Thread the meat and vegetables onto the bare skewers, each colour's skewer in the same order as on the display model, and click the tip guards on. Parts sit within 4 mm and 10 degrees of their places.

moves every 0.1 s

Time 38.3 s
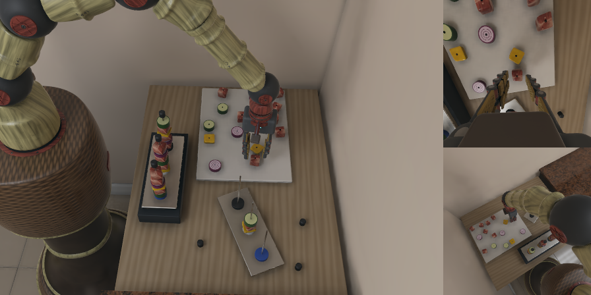C554 R534766442500600500599500483042e463618437

hold
hold
R499508500
R499518499
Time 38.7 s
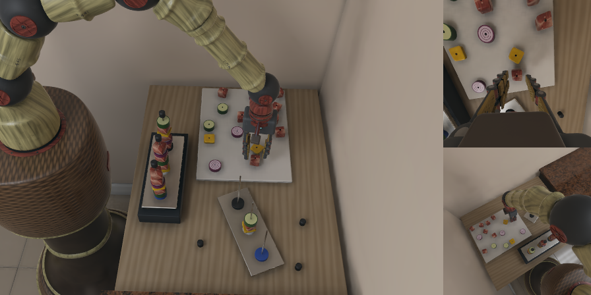C554 R534767442501600500599499483042e464619437

R499522499
R500516499500499500486
R498509500
R498503500
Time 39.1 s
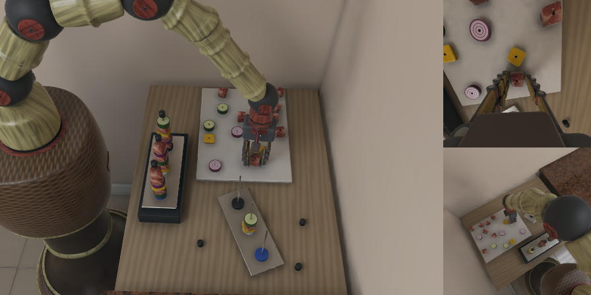C554 R534775442500600500599500484042e467624438

hold
R499499499
hold
hold
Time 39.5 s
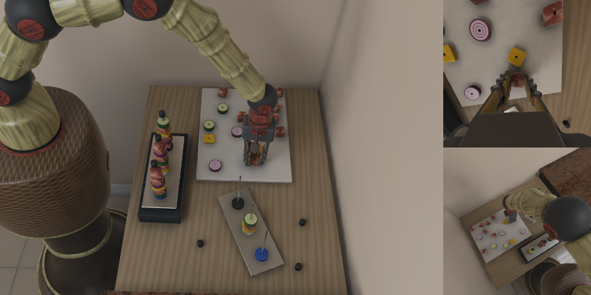C554 R534776442500600500599500484030e467624438

hold
hold
R499486498
R499472496500501500500
R499459492500506500500
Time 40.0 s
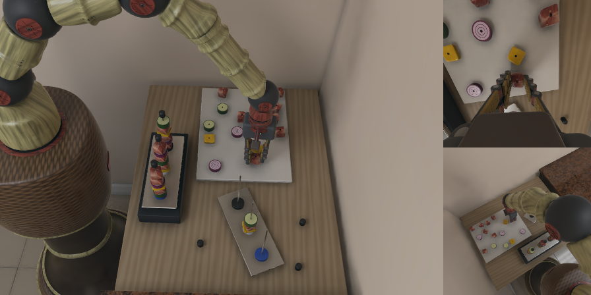C554 R534771442500600500599500484030e465621437

R496455489500511500500
R498453487501515500500
R497455485501518500500
R498457483500519501500
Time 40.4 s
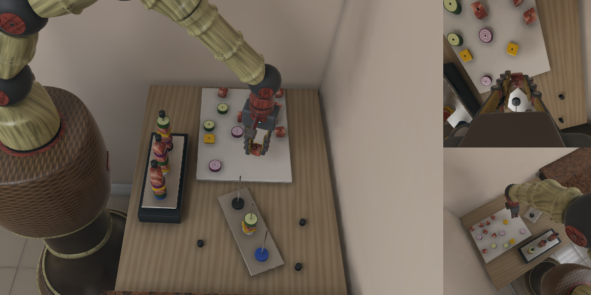C554 R533752437501600501593500464030e457609434

R497459480500519501500
R497462474500520501500
R495467468500520500500
R495474463500519500500
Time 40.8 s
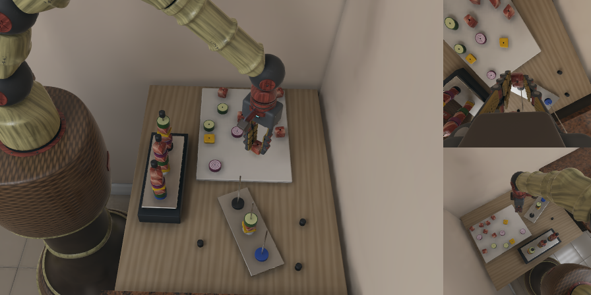C554 R532737426500600500580500439030e450601429

R495480460500519500500
R495488457500519501500
R495493455499519501500
R494497455499519501500
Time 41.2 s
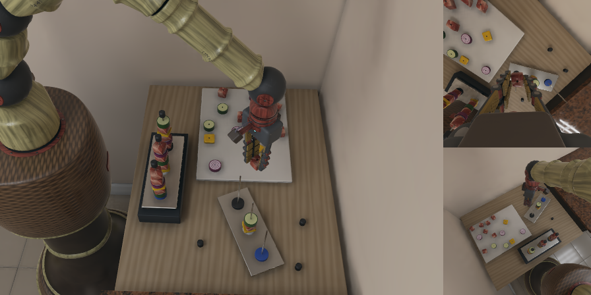C554 R530732409500600501560500420030e447598421

R493498456500519500500
R493499457500517500500
R494500459499515500500
R495502468499509500500
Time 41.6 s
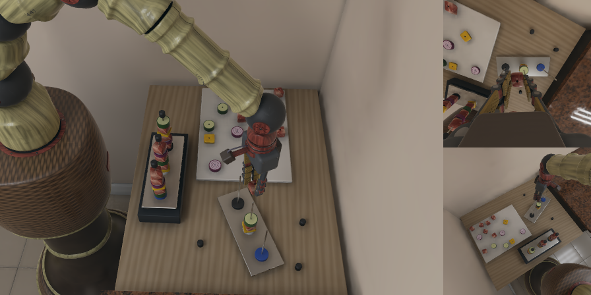C554 R528732391500600501538501408030e446599413

R497503479
R498502491
hold
hold
